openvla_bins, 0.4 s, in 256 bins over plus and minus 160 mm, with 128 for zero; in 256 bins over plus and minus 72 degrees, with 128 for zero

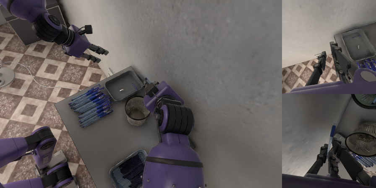R 48 -26 620, -12 -35 93, -71 68 16, 9. L -191 -185 762, 46 12 88, 49 79 -37, 20. Camera 1347, 8 -46 -88

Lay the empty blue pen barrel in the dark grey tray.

73 97 172 111 134 73 0 128 128 128 128 128 128 40
